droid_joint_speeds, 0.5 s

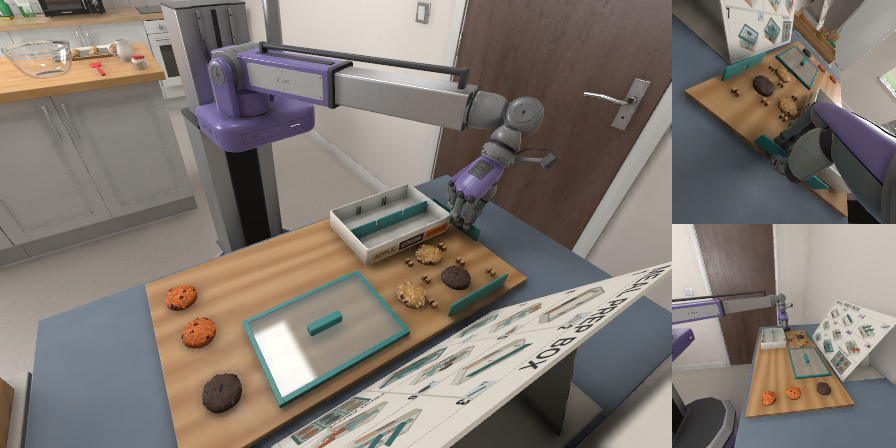R joints -20 91 302 -35 -104 108, 796 152 45, 0 0 -100, -6 -100 0, 13, tips 15 33 122, 24 61 123, 6 62 123, -9 32 79, -18 32 70. Torso joints 612. Base. Camera 1093 -429 511, -62 47 -63, 60 80 0

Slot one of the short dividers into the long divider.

[0.00, 0.00, 0.000, 0.00, 0.00, 0.00, 0.96, 0.001, 0.009, 0.000, 0.000, -0.007, -0.002, 0.000, -0.010, 0.000, 0.000, 0.000, 0.000, 0.000, 0.000, 0.000, 0.000, 0.000, 0.000, 0.000]
